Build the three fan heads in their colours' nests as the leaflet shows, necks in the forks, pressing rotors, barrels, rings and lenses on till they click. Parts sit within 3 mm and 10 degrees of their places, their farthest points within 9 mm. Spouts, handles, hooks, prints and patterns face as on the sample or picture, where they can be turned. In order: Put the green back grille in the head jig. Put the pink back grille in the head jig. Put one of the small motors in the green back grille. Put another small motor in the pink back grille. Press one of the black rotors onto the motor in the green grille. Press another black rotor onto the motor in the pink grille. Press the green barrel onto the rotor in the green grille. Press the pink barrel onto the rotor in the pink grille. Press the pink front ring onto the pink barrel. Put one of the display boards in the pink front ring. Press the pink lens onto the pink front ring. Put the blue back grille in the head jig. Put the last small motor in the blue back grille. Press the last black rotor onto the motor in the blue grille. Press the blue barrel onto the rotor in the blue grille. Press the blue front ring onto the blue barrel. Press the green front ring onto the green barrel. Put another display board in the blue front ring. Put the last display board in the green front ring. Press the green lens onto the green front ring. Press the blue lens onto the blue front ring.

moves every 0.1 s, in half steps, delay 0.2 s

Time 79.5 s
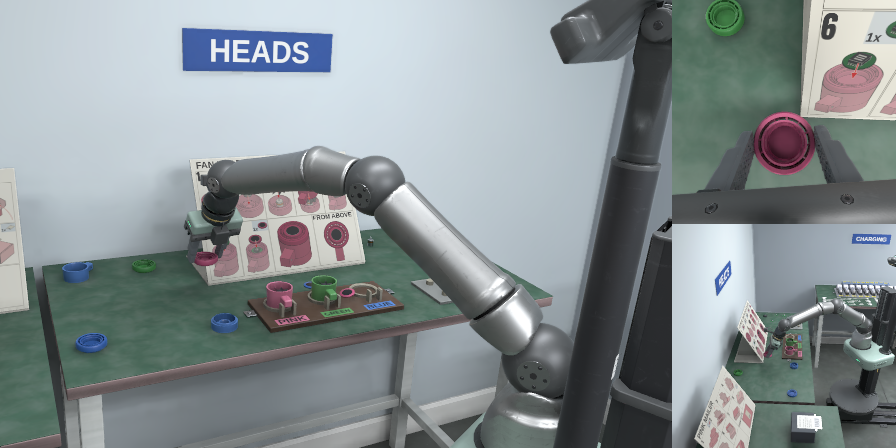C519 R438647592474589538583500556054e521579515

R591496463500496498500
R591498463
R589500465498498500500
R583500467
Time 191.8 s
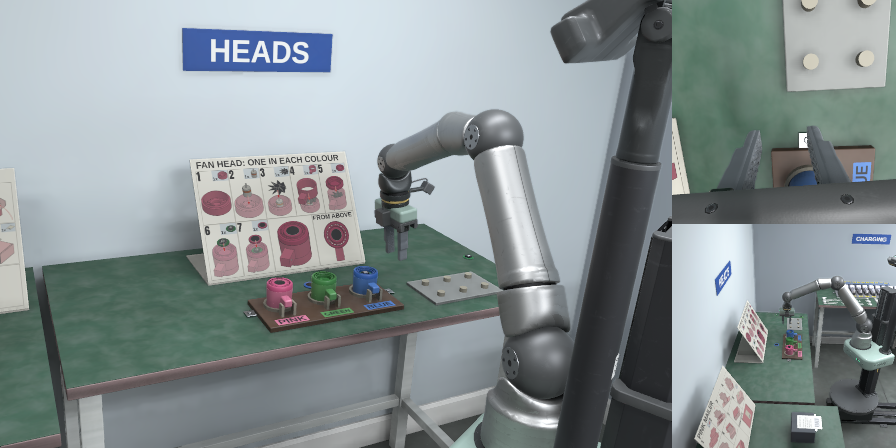C519 R547649618511599507549500413040e572560533

R577510573504494494500
R577510573504494494500
R577512573504494494500
R579512573506494494500
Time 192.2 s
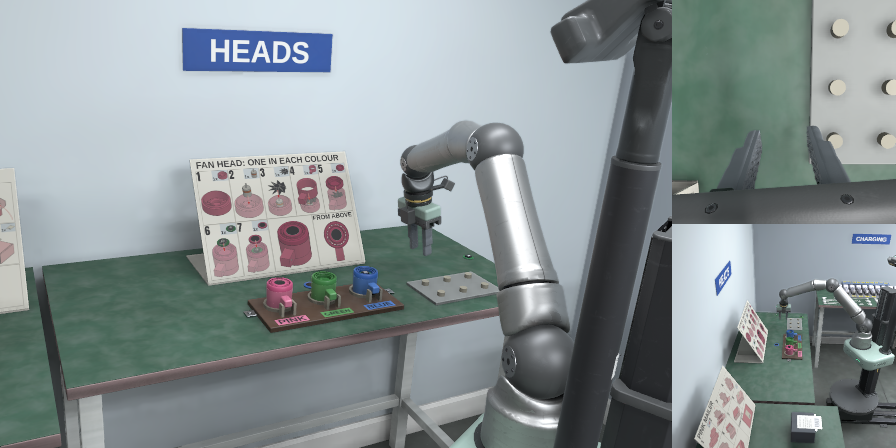C519 R566652636516598510554500416040e577569545

R577512573506494494500e532550545
R577510573504494496500
R577512573504494496500
R575512573506494494500
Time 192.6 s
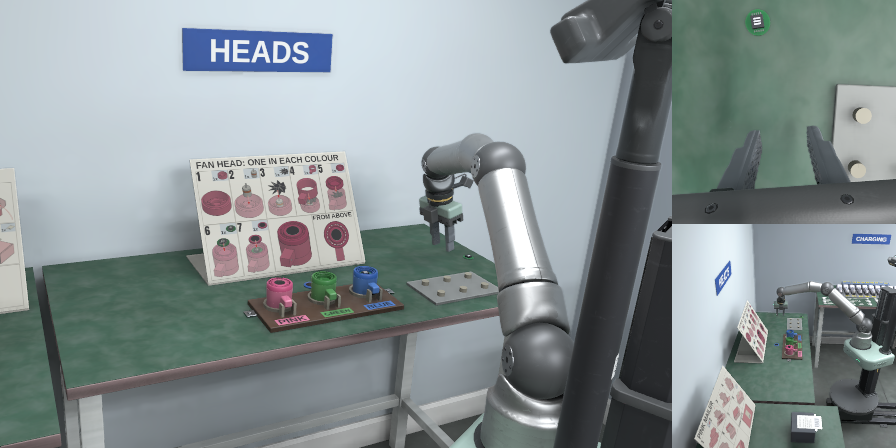C519 R584654652519597513557500418040e583581556

R573514571506496494500
R562520560504496496500
R548524546504496496500
R527522529
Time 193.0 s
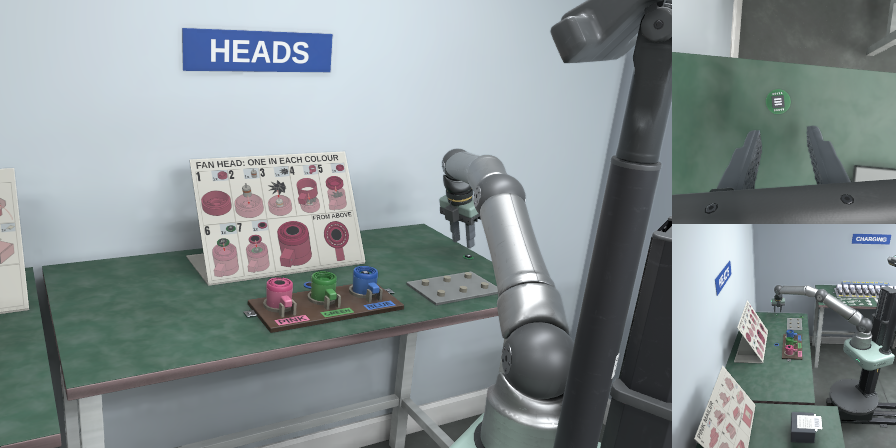C519 R598657666522596517560500420040e587596564

R513518514
R504508504
hold
hold
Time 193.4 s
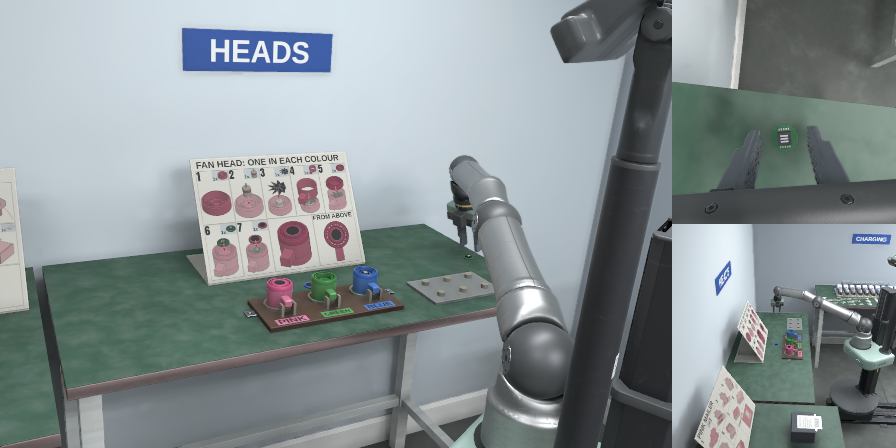C519 R603662671523596518561500421040e589611570

R500514500500500500487
R500528500
R500528500
R500518500
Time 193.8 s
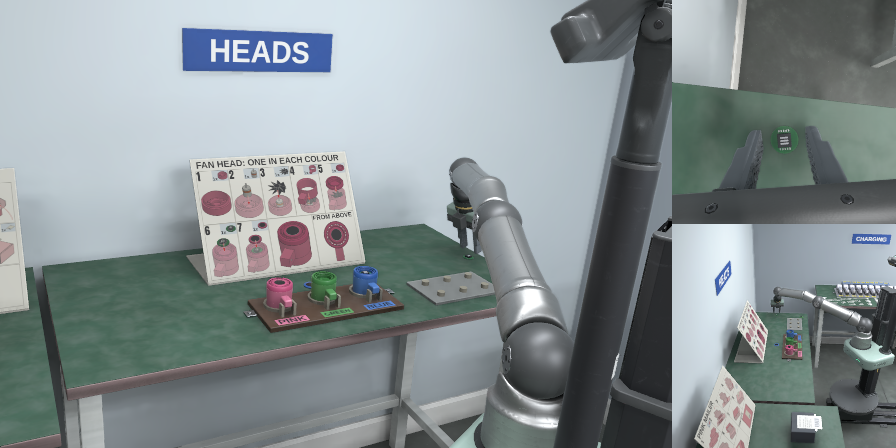C519 R603664671523596518561500421027e589611570

R500510500
hold
hold
R500500500500500500481
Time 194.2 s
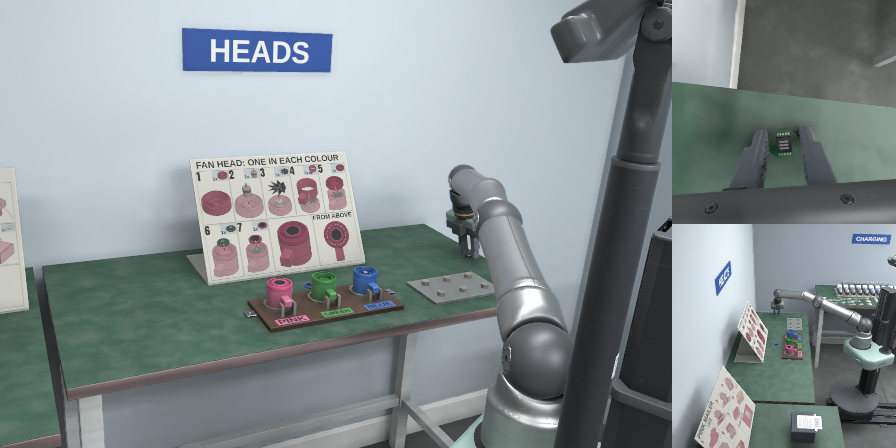C519 R603667671523596518561500421028e589610570

hold
hold
hold
R498496500
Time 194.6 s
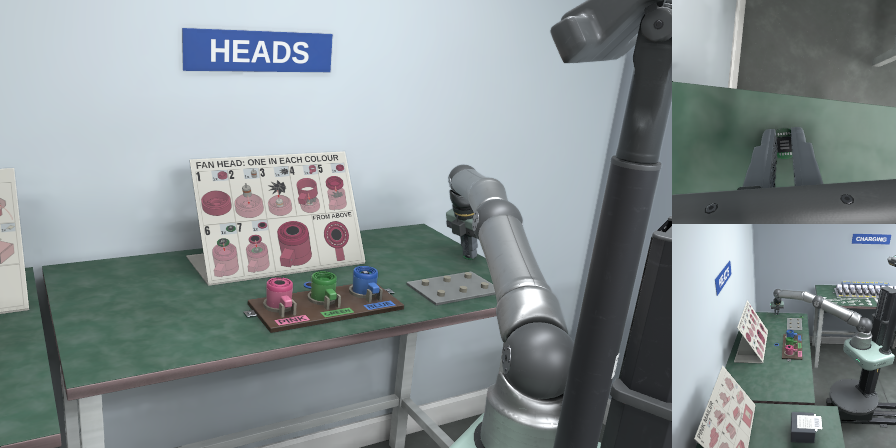C519 R603667671523596518561500421013e589610570

R490482492500496500496
R477468483500492500504
R455462466500484500500
R436470448500476500500
R423474435500470500500
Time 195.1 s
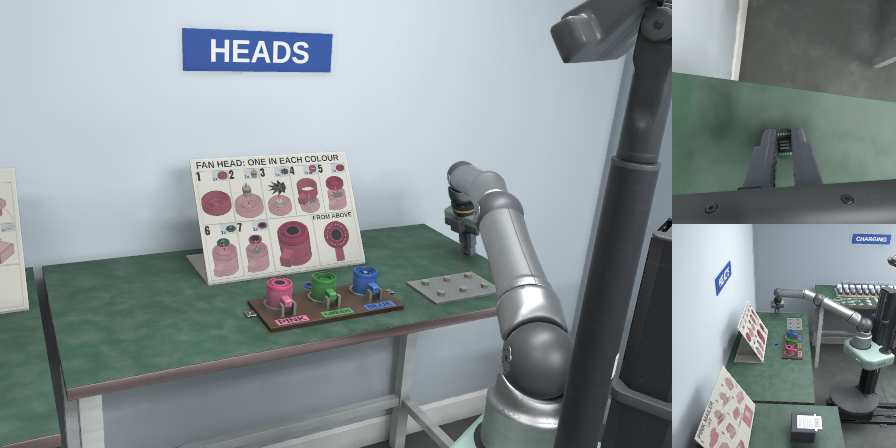C519 R601664669523595519564500423013e589603568

R419482431498468500500e488408440
R417486431498468500500
R415484431498468502500
R413484431500468502500
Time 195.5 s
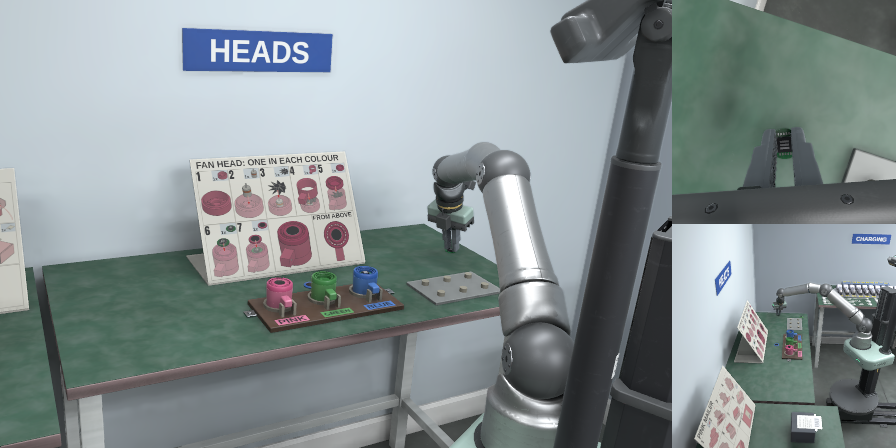C519 R583658654518595524580500440012e584576552

R417484431500468500500
R415484431498466500500
R415484431498468500500
R417484431500468500500e492466456
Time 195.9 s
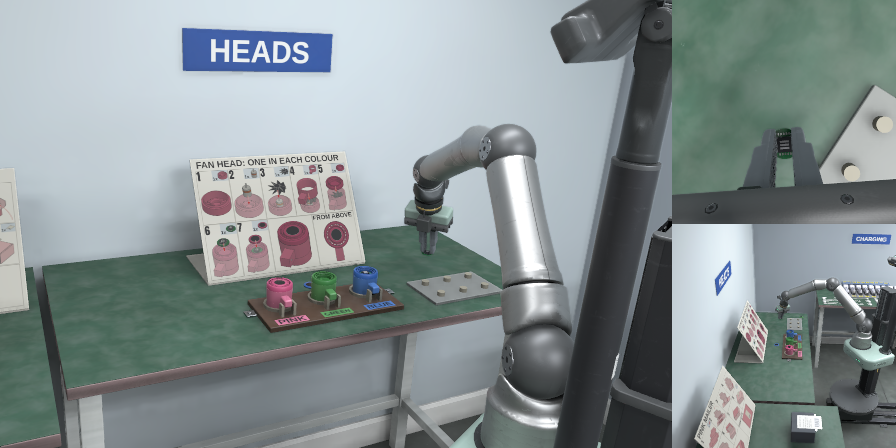C519 R566654641512595528591501459012e581566543

R415484431500466500500
R417484433498468500500
R415484431498468500500
R415482431500466500500
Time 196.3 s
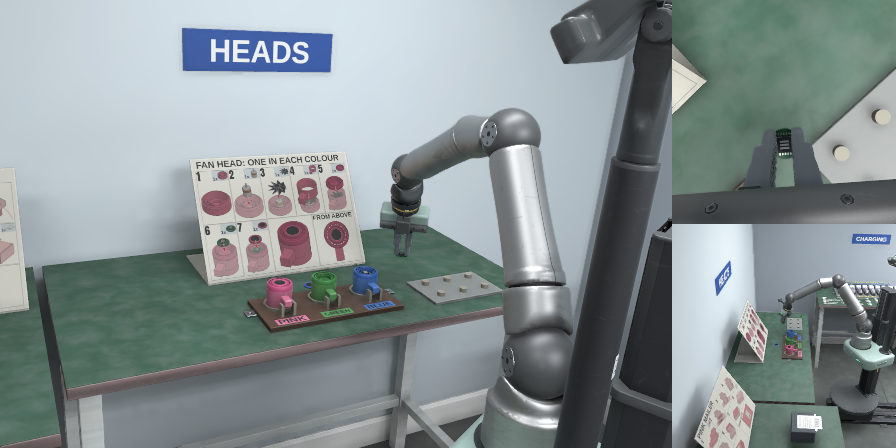C519 R546650624504595530599500487012e578557530

R415482431500466500500
R415484431498468500500
R415484431498468500500
R415486431500468500500e493490480
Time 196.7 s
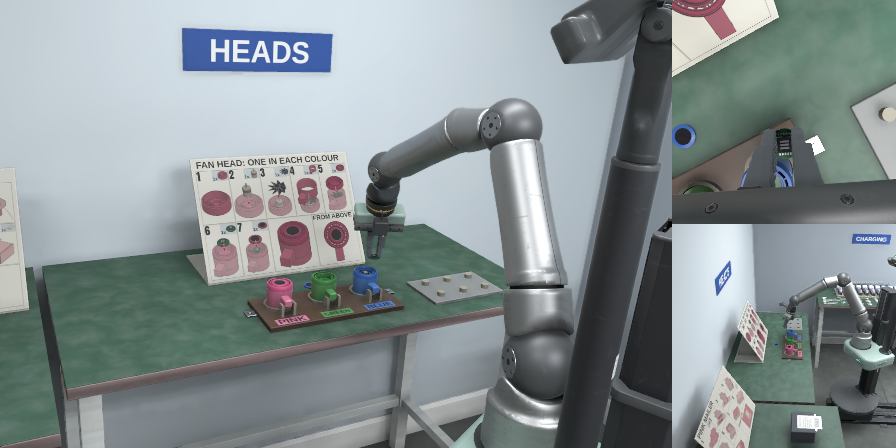C519 R529647610497595530600500510012e576553524

R417490431500468500500
R430502443500472500500
R442518454500478500500
R465526473498486502500
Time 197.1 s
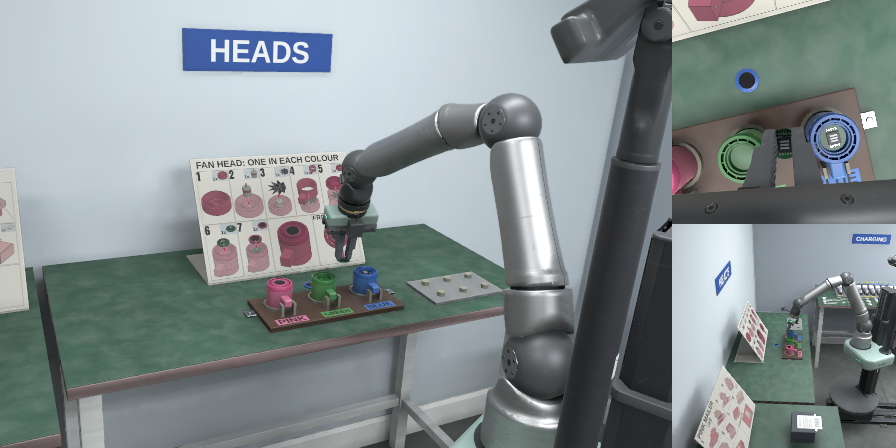C519 R508644593490595528593500536012e573551519

R486524489
R498516496500498500500
hold
hold
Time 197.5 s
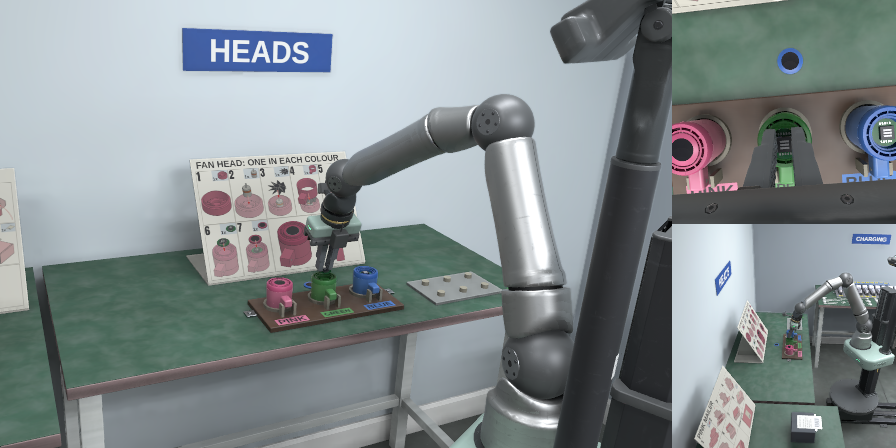C519 R502649588487596526590500544012e571552520

R500500502
hold
R500504500
R502508500
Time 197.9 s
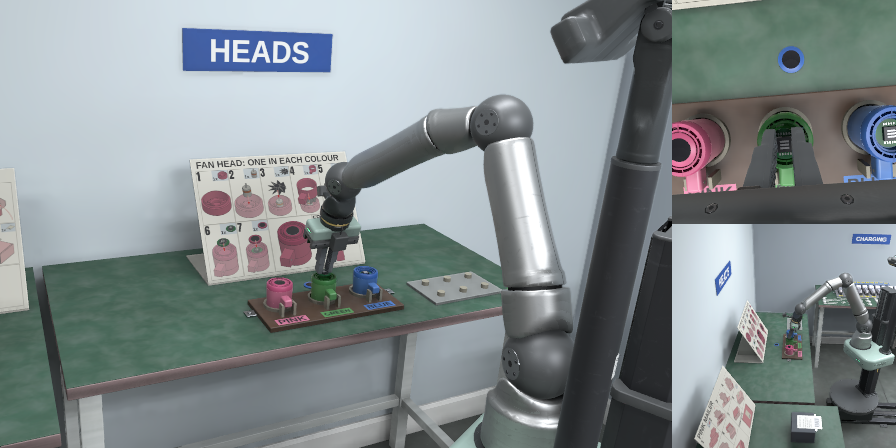C519 R502649588487595527590500545012e571552520

R500510502498500500500
R500508502
R500504500
hold
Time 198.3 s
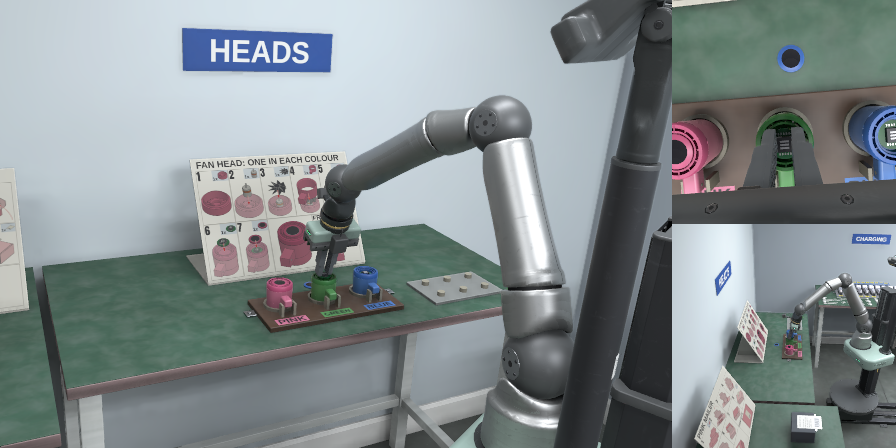C519 R502651588487596526590500545012e571552521

hold
R500500500500500500510
R500500500500500500507
hold
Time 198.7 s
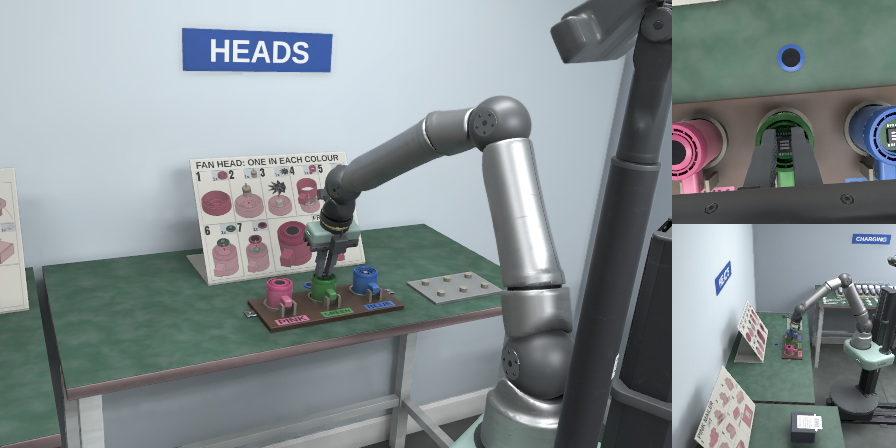C519 R502651588487596526590500545023e570552521

R506484502500502500500
R514466503
R542464510498508498500
R575476517494514498528
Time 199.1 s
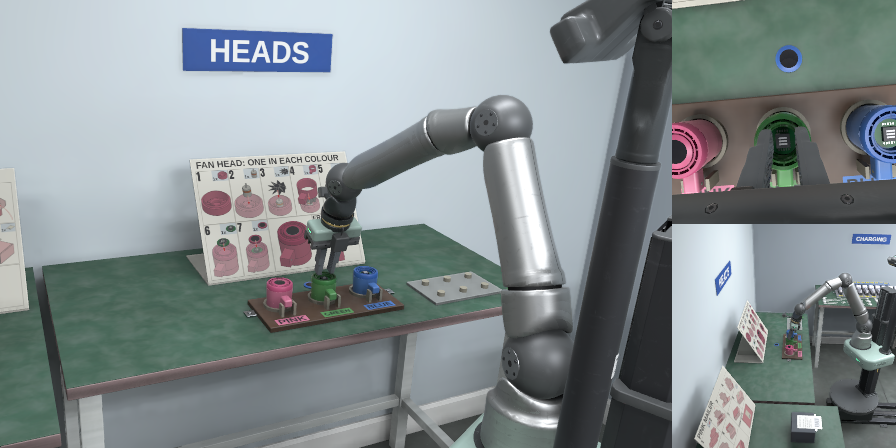C519 R503649588487596526590500544019e571552520

R593492522494518498500
R599506524494518496500
R599512526492518496500
R601514526492520498500
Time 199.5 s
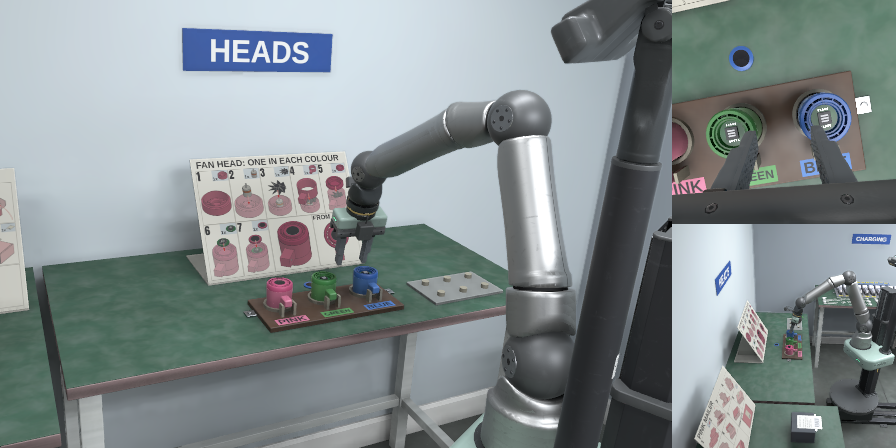C519 R522645593492597523595500532047e578549516

R599514524494520498500
R599514524494518498500e530502509
R599514524492518498500
R599514524492518498500
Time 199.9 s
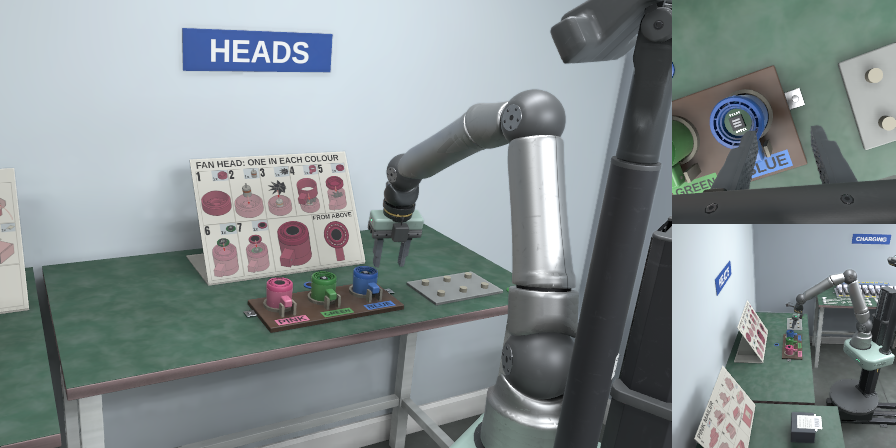C519 R542648598496598520598500520047e582549516

R597514524492518498500
R599512524494520498500
R599512524494520500500
R599514524492518500500
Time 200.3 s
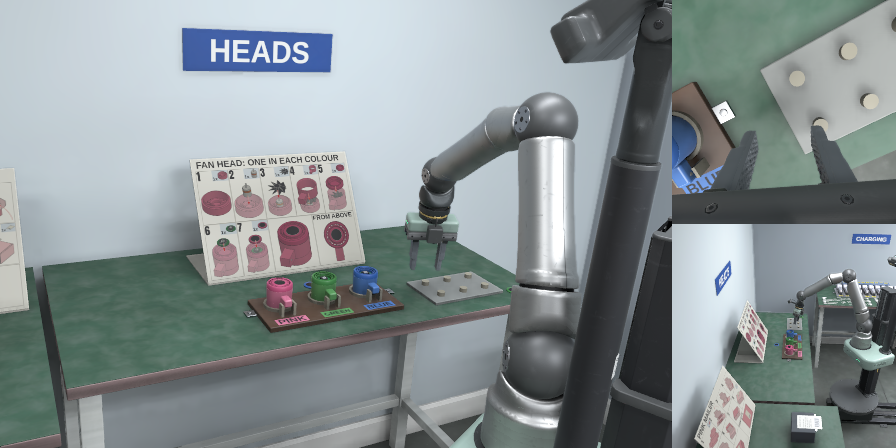C519 R566651604499599513600500504047e590550520

R599514526492518500500
R597514524494518500500
R599512524494518500500e539520527
R599514524492518500500e541524530
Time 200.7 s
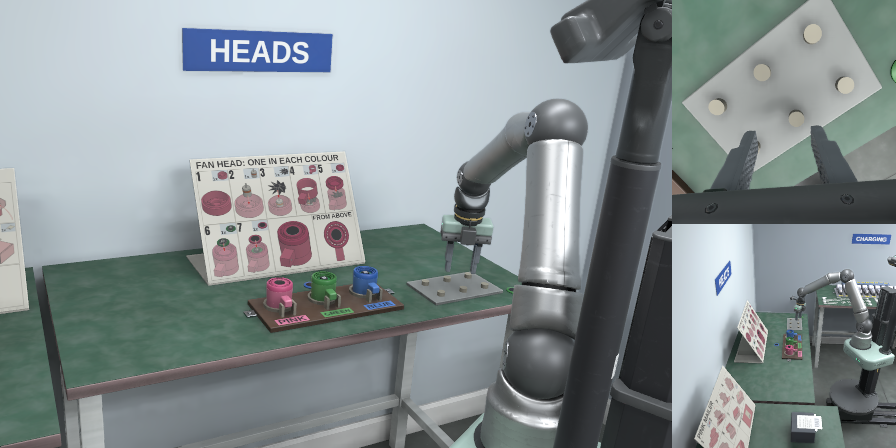C519 R585654609500600508600501491047e595553524

R597516524494518500500e537526531
R593516522494518500500e535528531
R579518519494516500500e533528529
R563524518496512500500
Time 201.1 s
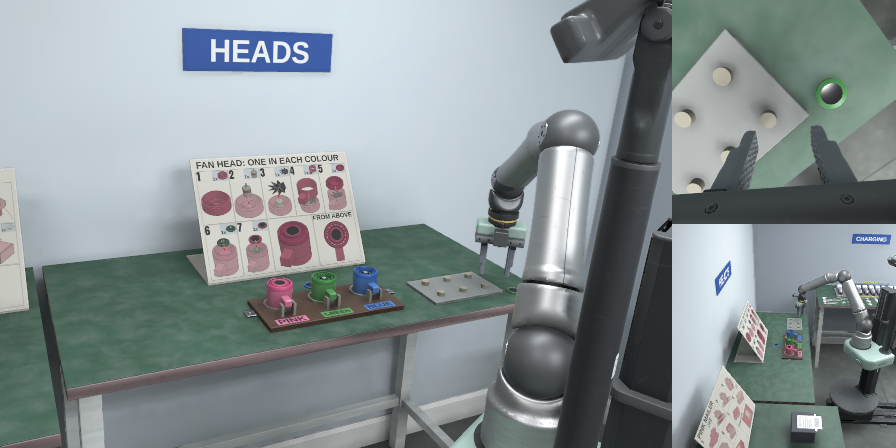C519 R610657615500600502597500476047e605559532

R538524511498508500500
R518520505
R506512502
hold
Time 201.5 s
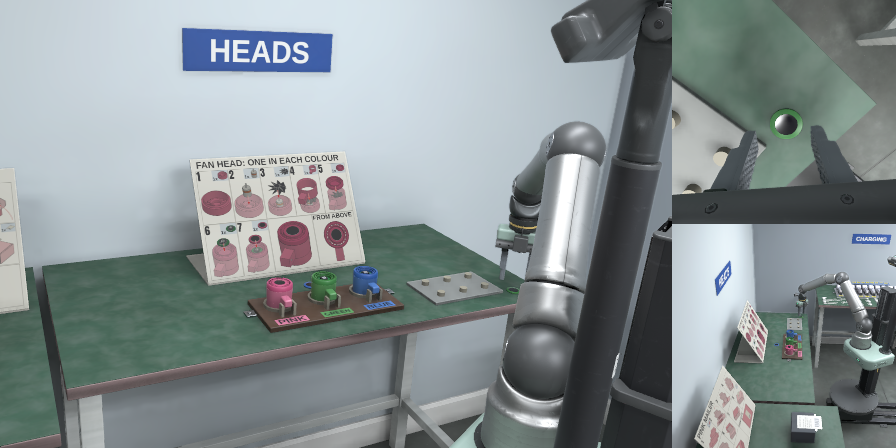C519 R619662617500600500595500470047e610564537

hold
hold
hold
R500514500
R500526498
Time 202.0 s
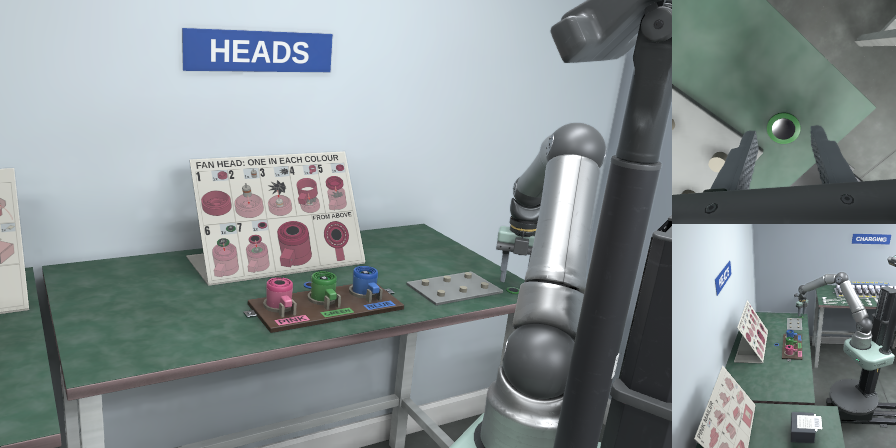C519 R619663618500600500595500470047e610564537

R500526498
R498518500
R498510500
R500504500
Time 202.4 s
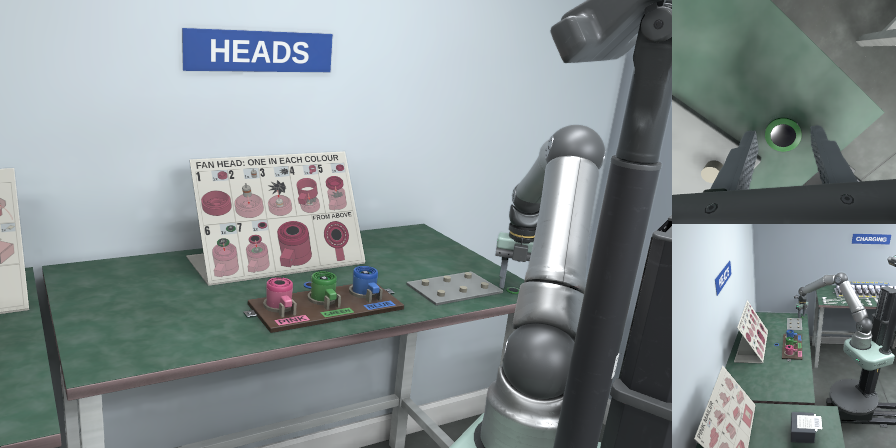C519 R619668617500600500595500470047e610565539

hold
R500500500500500500480
hold
hold
hold
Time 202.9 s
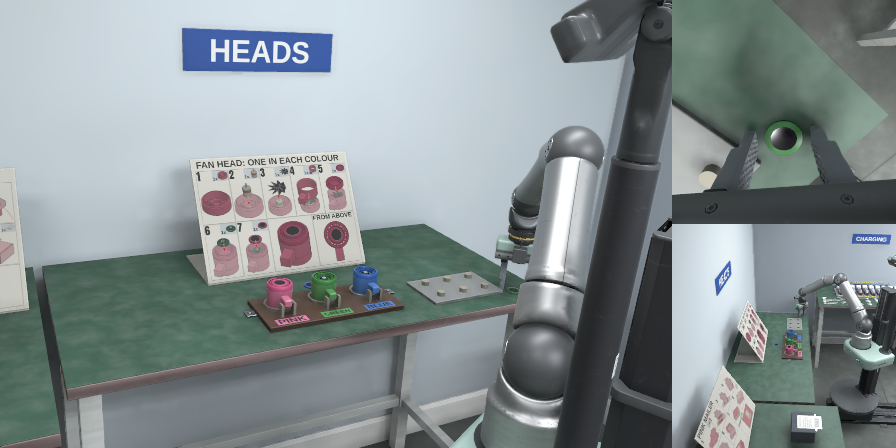C519 R619668617500600500595500470047e610566539

R498488500
R496468498500500500494
R480450495500498500500
R452440488500494500500
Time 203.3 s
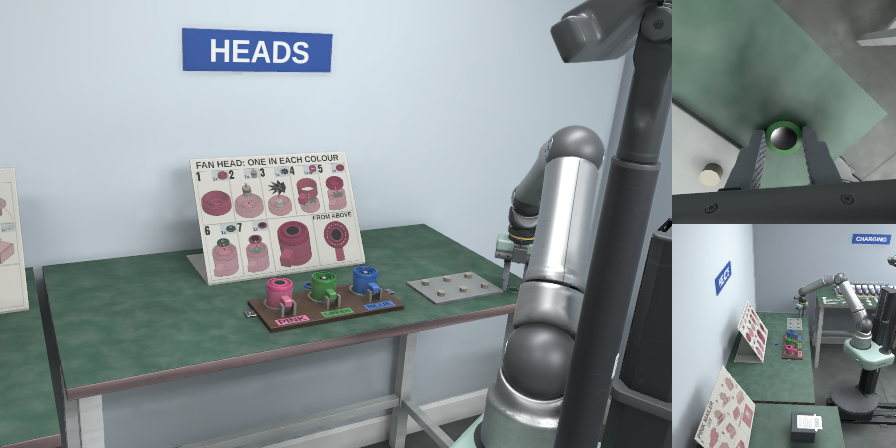C519 R619667617500600500595500470033e610565538

R425448481500492500500
R411468477500490500500
R401484474498488500500
R399490474498488500500
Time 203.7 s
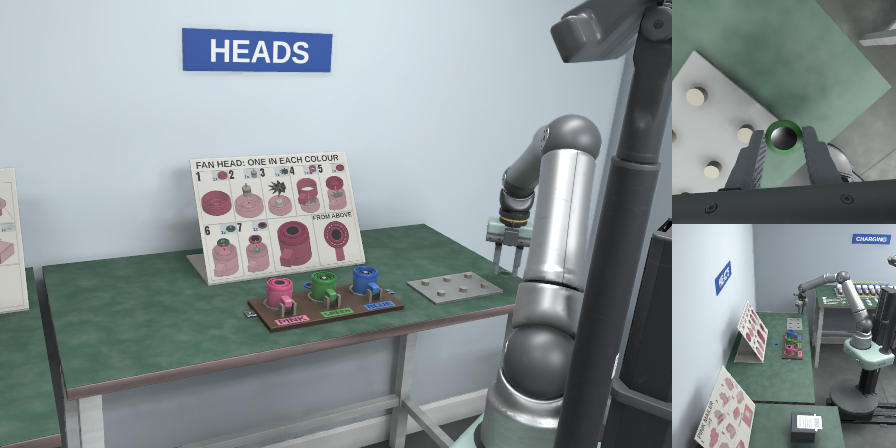C519 R609656615500600501596500473033e605559532

R399490474500488500500
R399492476500488502500e473488485
R399490474500488502500e475492487
R401492474500490500500
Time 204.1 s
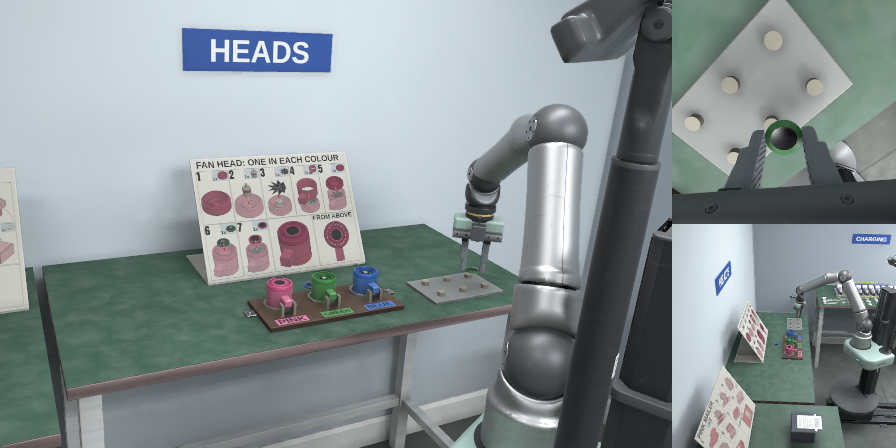C519 R587653609501600500598500482033e596555528

R399490474500490500500
R399490476500488500500
R401492474500488500500
R401492474500488500500
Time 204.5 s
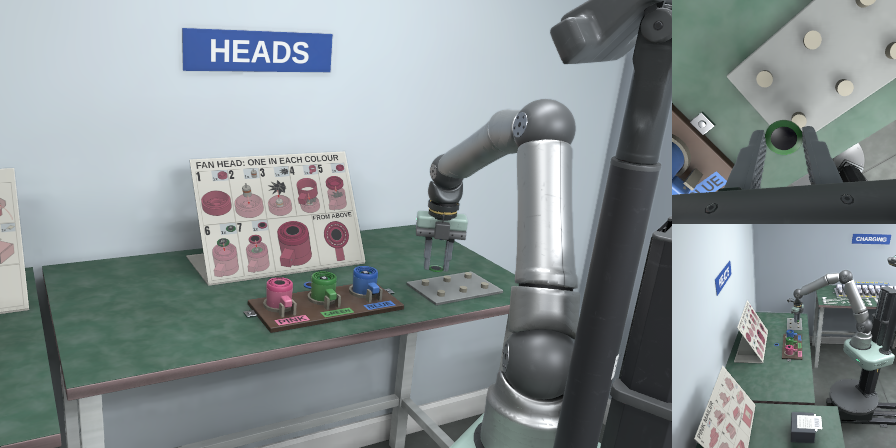C519 R565651603500600500600500491033e589553525

R399492474498488502500
R399492474498488502500
R399492476500488500500
R399490474500488500500
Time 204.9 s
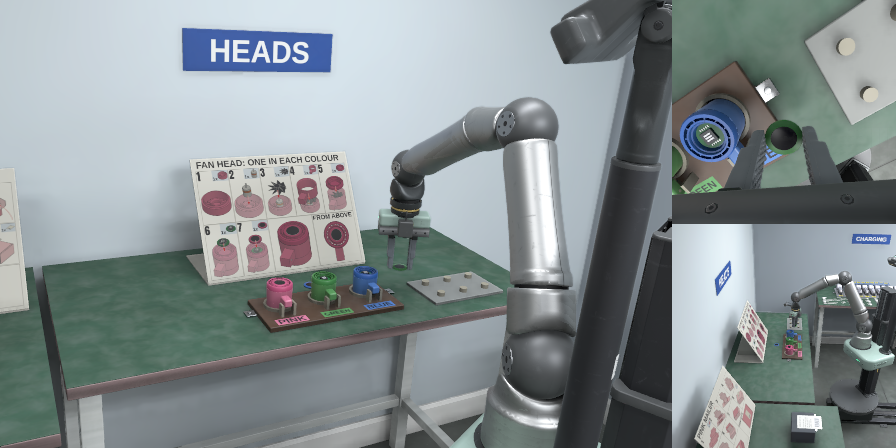C519 R540649596500600500600500501033e580553525

R401490474500490500500e468510513
R403494476500490502500
R411500477500490502500
R423506481500490500500
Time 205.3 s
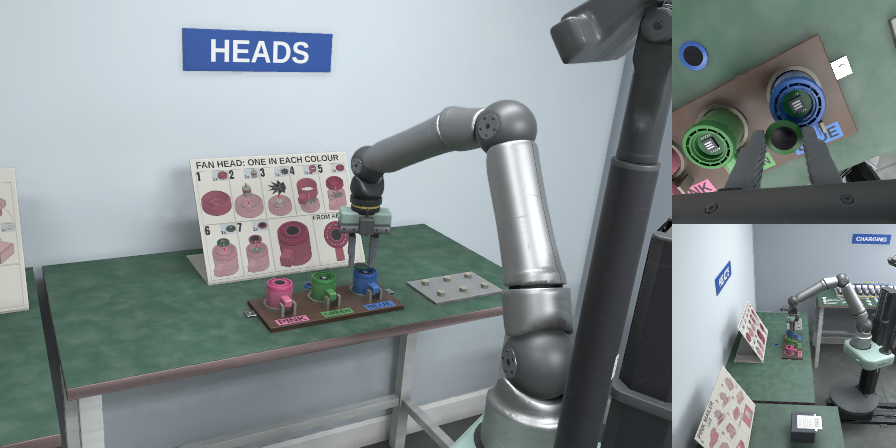C519 R520647591500600500600500509033e574555527

R447512486
R474518493500496500500
R490514498
hold
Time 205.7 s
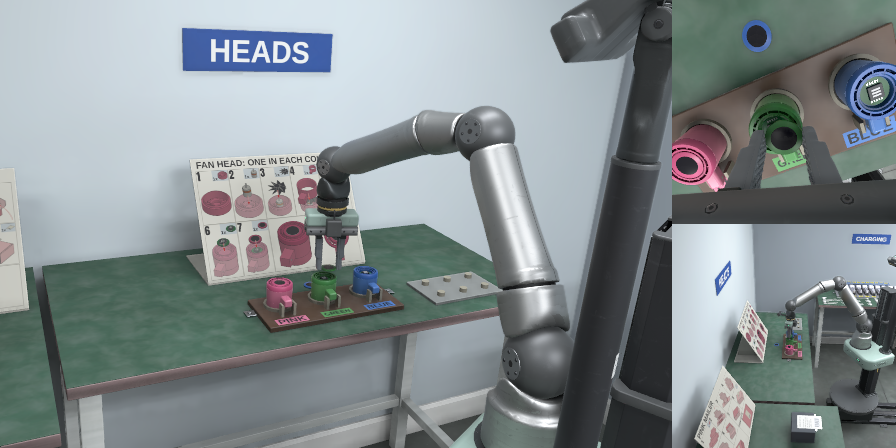C519 R503649587500600500599500515033e566559530

hold
hold
hold
R500504498
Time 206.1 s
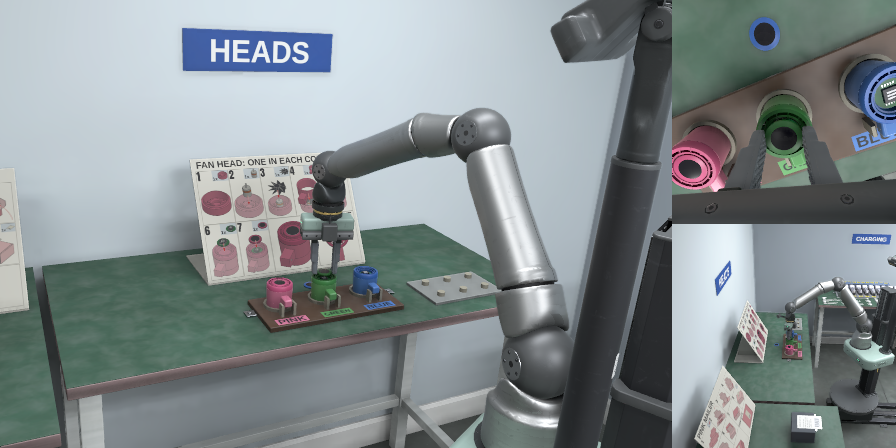C519 R503650587500600500599500516033e566559530

R502508498
R502510498
R500508500502500500510
R500504500502500500508
hold
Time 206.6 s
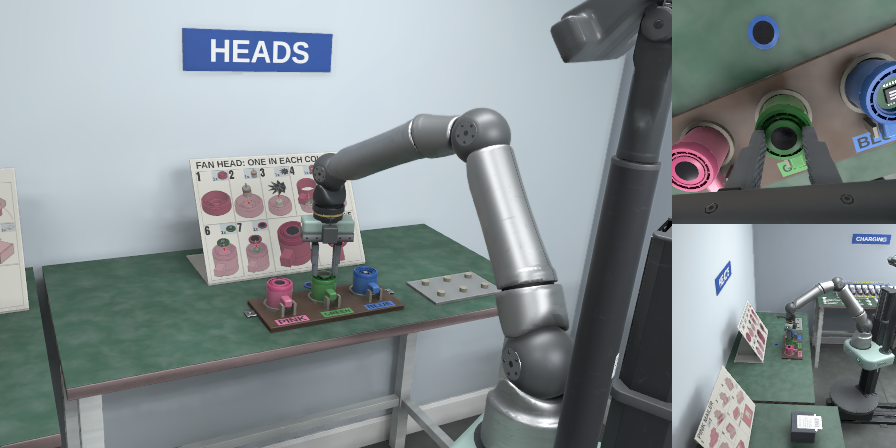C519 R503651586500600500599500516033e566559531

R500500500
hold
R500494500
R500490500498500500472
hold
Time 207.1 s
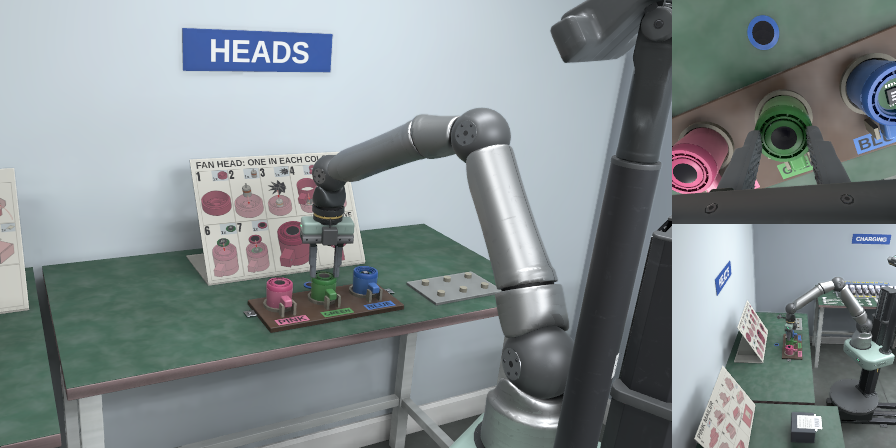C519 R503652586500600501599500516041e565559530

hold
hold
hold
R500504500
R500510500
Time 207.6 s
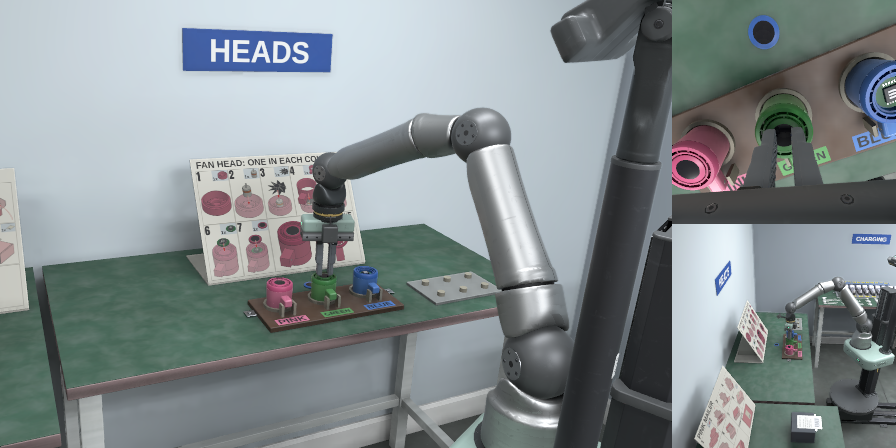C519 R503651586500600500599500516013e566559530

R500514500
R500514500
R500520500
R500526500
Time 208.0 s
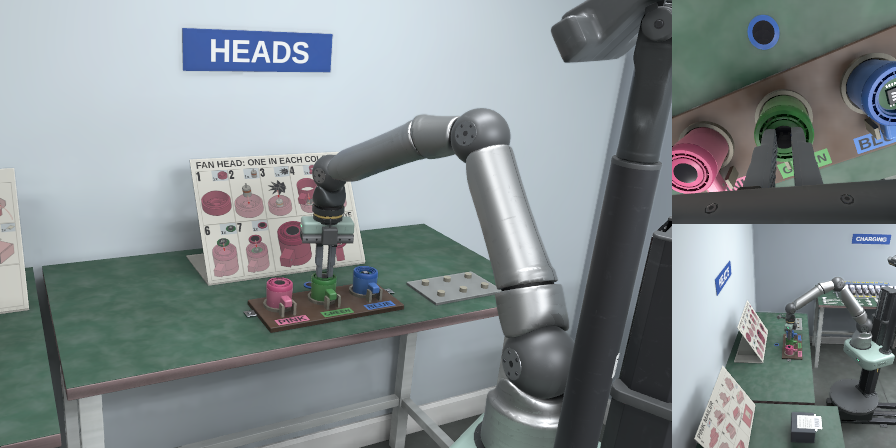C519 R503652587500600500599500516013e565559531

R502532500
R502538498
hold
hold
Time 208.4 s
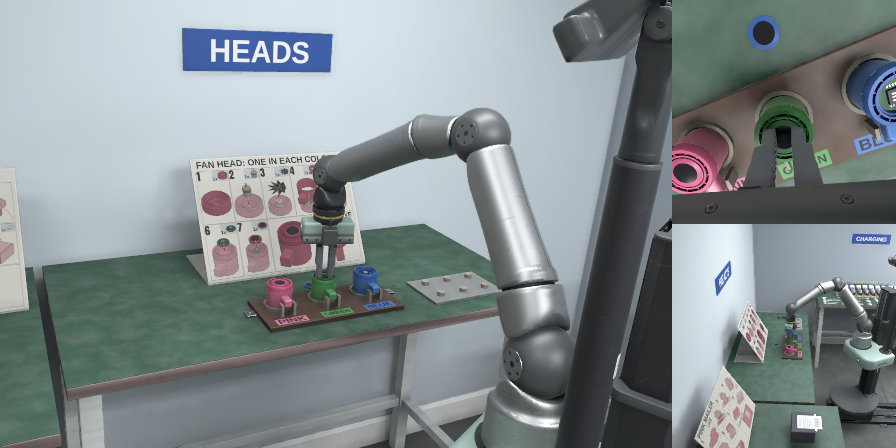C519 R503652587499600501599501516013e565559531

R500520500
R500502502
R496488510
R493476524500498500500
R484484553500496500500
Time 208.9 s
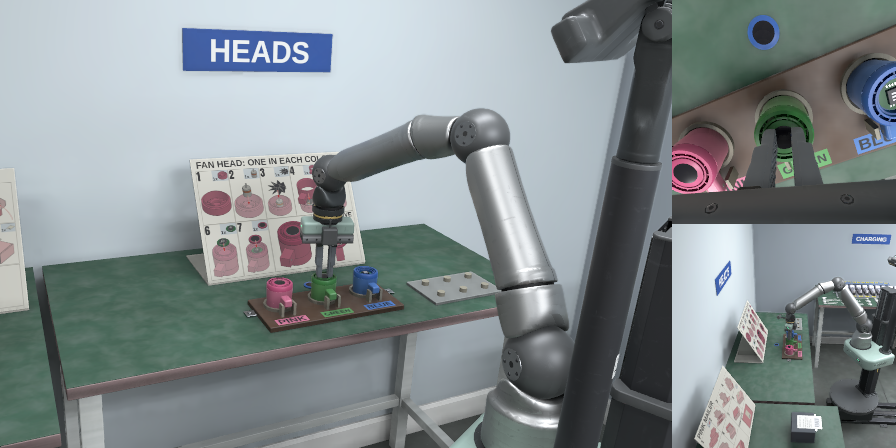C519 R503652587500600500599500516013e565559531

R477502577500494500535
R473526581500492500500
R477540571502494500500e474566557
R484552551502496500500
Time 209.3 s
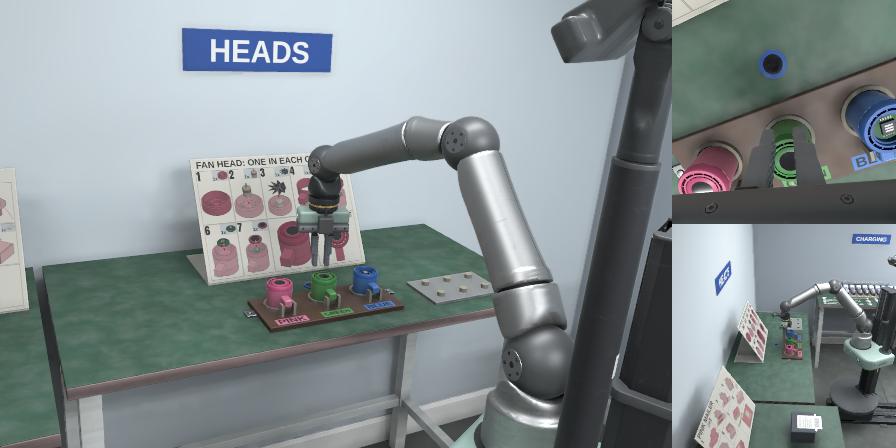C519 R499650600500600499598500519045e560569540

R493552528
R496538510
R498524504
R500512500
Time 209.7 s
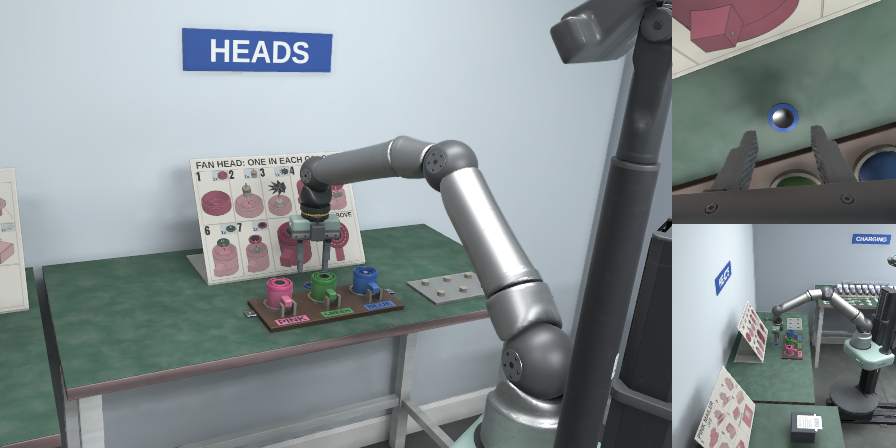C519 R496661609500600500598500522048e557578547

hold
hold
hold
R498514500
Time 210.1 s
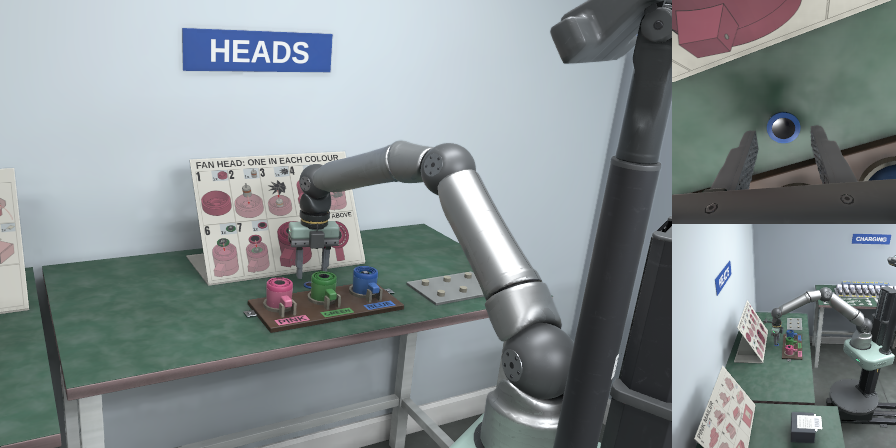C519 R496663609500600500598500522048e557578547

R498528500
R500528500
R500518500
R500510500
